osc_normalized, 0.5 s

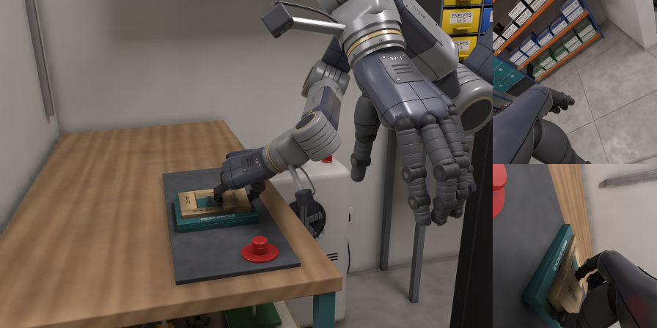R 461 -224 48, -12 -66 -74, 96 -28 10, 30, tips 17 16 124, 17 78 126, 7 45 62, -10 42 56, -22 42 51. L 506 247 237, 0 0 -100, -14 -99 0, 96, tips 15 12 123, 21 -106 124, 4 -106 125, -13 -107 122, -28 -104 102. Base. Camera 831 571 421, -42 -84 -33, -89 46 -4

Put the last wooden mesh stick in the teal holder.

[-0.001, 0.002, -0.009, -0.028, -0.013, -0.001, 0.68, -0.009, -0.131, 0.069, -0.017, 0.134, 0.074, 0.000, 0.000, 0.000, 0.000, 0.000, 0.000, 0.000, 0.000, 0.000, 0.000, 0.000, 0.000, 0.000, 0.000, 0.000, -1.00, 0.000, 0.000, 0.000, 0.000, 0.000, 0.000, 0.000, 0.000, 0.000, 0.000, 0.000, 0.000, 0.000, 0.000, 0.000, 0.000, 0.000, 0.000]
